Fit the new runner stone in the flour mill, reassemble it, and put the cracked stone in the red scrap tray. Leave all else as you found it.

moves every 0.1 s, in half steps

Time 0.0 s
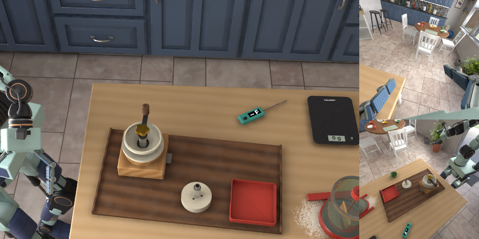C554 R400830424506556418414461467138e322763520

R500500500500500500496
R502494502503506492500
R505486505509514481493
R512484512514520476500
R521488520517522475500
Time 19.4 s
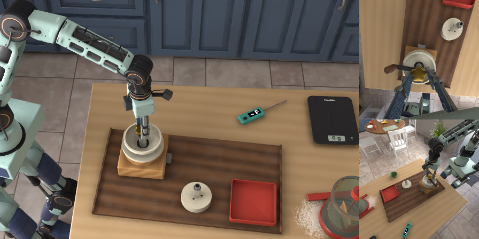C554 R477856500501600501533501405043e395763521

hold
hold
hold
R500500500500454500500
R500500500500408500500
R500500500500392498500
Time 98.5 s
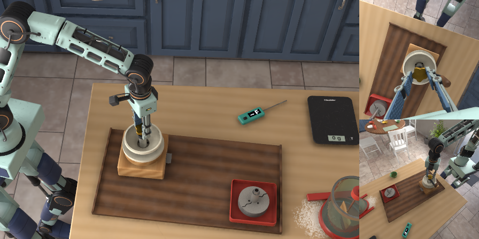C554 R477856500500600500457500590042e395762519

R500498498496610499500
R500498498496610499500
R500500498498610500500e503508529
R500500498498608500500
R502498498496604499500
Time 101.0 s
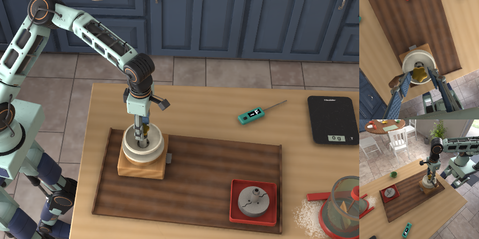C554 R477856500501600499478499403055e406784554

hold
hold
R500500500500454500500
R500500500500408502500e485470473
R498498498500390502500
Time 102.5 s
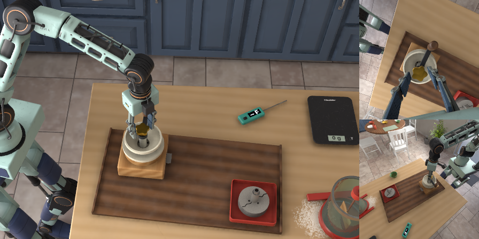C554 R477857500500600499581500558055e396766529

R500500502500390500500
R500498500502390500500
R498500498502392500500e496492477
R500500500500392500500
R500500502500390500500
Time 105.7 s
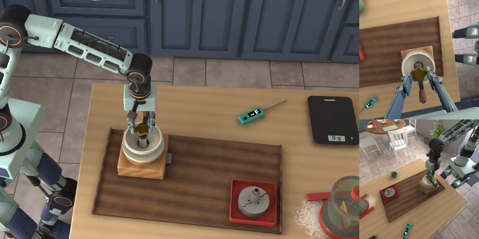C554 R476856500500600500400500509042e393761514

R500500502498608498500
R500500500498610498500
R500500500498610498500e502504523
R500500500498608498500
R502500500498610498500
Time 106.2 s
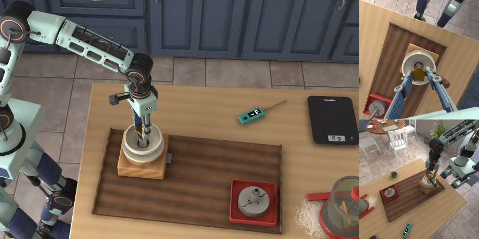C554 R477857501500600500447500585042e394762520

R502500500498610498500
R502500500498610500500e503508527
R502500498498610500500
R502500498498610500500
R502500498496610499500e506512534
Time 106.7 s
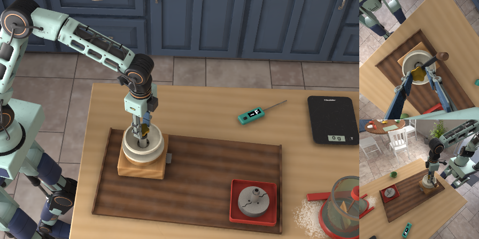C554 R477857501500600500556499583042e396764526

R502500498496610499500
R500500498496608499500e509516540
R500500498498608500500
R500500498498610500500
R500500498498610500500e515526543
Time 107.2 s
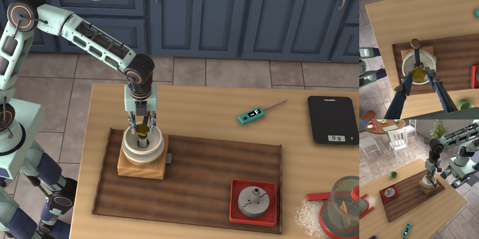C554 R477857500501600500600499505042e398769535

R500500498498608500500
R500500498498608500500
R498500498498608500500
R498498498498610500500e518538544
R498498498498610500500
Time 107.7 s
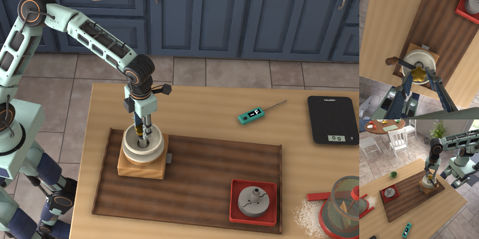C554 R477857500501600500546500411042e402777546

R498498498498610500500
R498498500498600500513
R500498500498564500500
hold
hold
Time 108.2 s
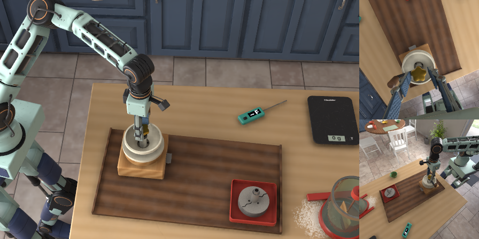C554 R477857500501600499478500402055e406784553

R498502500500500502500
hold
R500500500500500500500
hold
R500500500
R500500500500492500500
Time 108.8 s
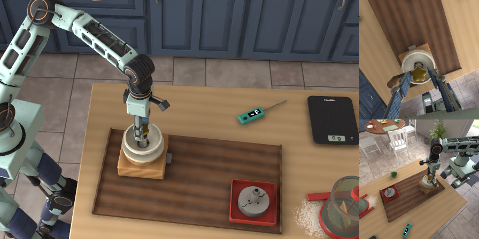C554 R477857500501600499478499402055e406784553

R500500500500454500500e494488491
R500500500500414500500
R500500500500394500500
R500500498500392502500
R500500500500392502500
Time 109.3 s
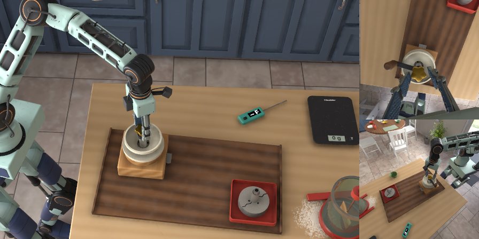C554 R477857500501600499541499409055e402777546

R500500500500392500500e484468463
R500500500502392500500
R500500500502390500500
R500500500500392500500
R500498500500392500500e488480465
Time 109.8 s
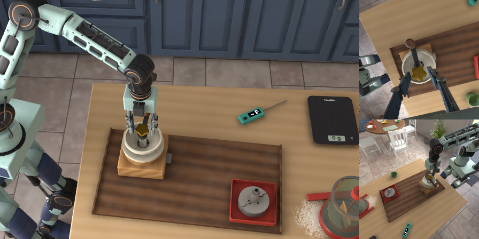C554 R477857500501600499599499489055e398768535

R500500500500394500500
R500500500500392502500
R500500500500392502500
R502500500502392500500e495490473
R500500500502392500500
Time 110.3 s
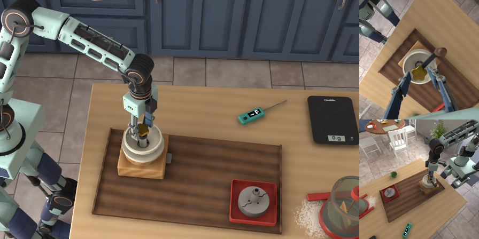C554 R477857500501600499561500579055e396764526

R500500500500392500500
R500500500500392500500
R500500500500392502500
R500500500500392502500e499496484
R500500500500392500500
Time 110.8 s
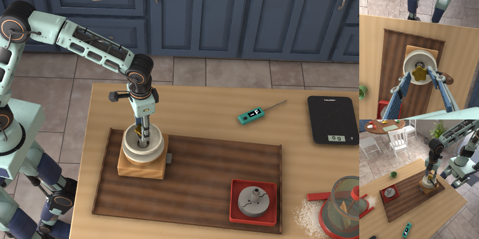C554 R477857500501600499455501589055e394762519

R500500502502392500500
R500500500500398502500
R502500500500436502500
R502500500500478500500
R500500500
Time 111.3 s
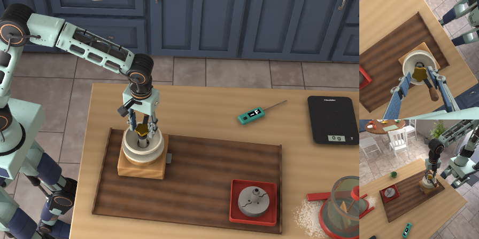C554 R477857500500600499408501540055e394762515

R498500500500502500478
R500500500
hold
hold
hold
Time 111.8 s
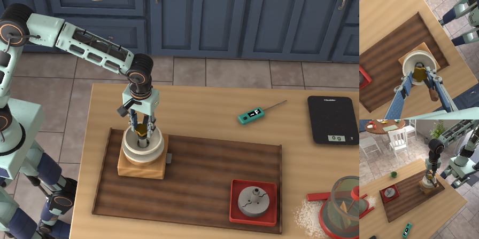C554 R477857500500600499408501540043e394762515

hold
hold
hold
R500500500500544498500
R500500500500590498500e501504518
R500500500500606498500
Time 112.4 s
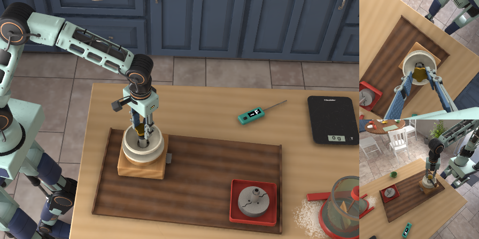C554 R477857500500600499434501575042e394762517

R500500500498606498500
R500500500498608498500
R500500500498608498500e502504525
R500500498498606498500
R500500498498608498500
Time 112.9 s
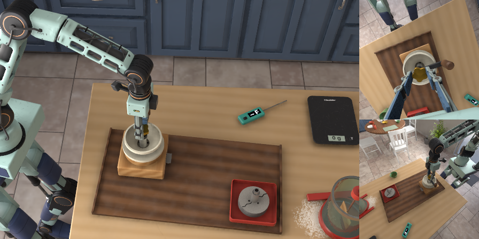C554 R476857500500600500519500598042e395763523

R500500498498608500500
R500500498496606499500e504512535
R500500498496606499500
R500500498498608500500
R500500498498608500500e509518540
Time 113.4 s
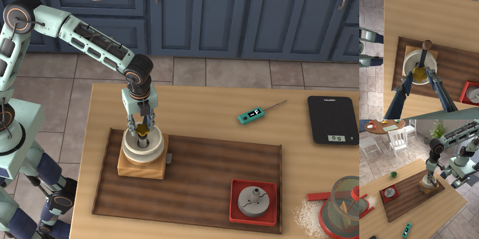C554 R476857501501600500597499526042e396766531

R500500498498608500500
R500500498498608500500
R500500498498606500500
R500498498498592500500e515528541
R500498498498576502500
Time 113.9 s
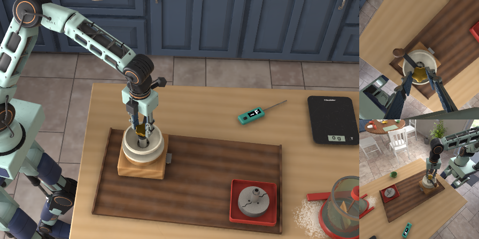C554 R477857501501600500578499437042e399772541

R498498498498560502500
R498498498498550500500
R498498498498542500500
R498498498498534500500
R498498498498528500500
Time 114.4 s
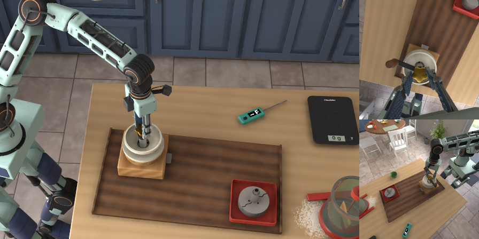C554 R477857501501600500547499412042e402776546

R498498498498524500500
R498498498498520500500
R498498498498516500500
hold
hold
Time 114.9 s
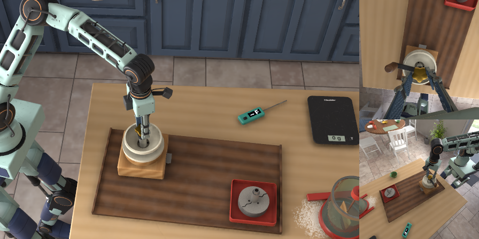C554 R477857501501600500536499407042e402777548

R498498498500504502513
hold
R498498500498504500500
hold
R500498502500502500504
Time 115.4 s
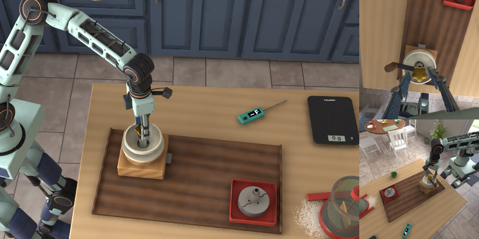C554 R477857501501600499534499406057e402778548

R500474500
R496446499500500500507
R475432502499498492500e449472499
R451438501499500482508e413462511
R430456504500500476500e392474535
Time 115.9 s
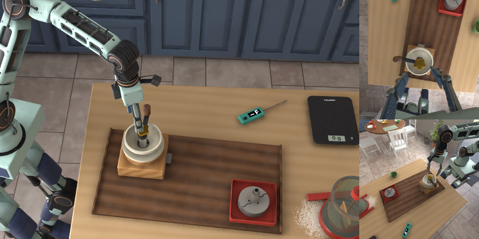C554 R470843501511599499534495406073e391772548

R418470504499500471509e382490548
R416476505499500469500e375504553
R418478504499500471500
R447486501499500484500e441528544
R482496501499500496500e500530536
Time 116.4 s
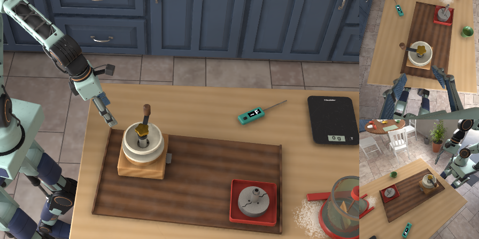C554 R451837501534594499532487406081e362774561

R502502498500500502504e529528530
R488498500500500498500e513528531
R463488501500500490500e481534539
R461488503498500487500e472528532
Re485514514
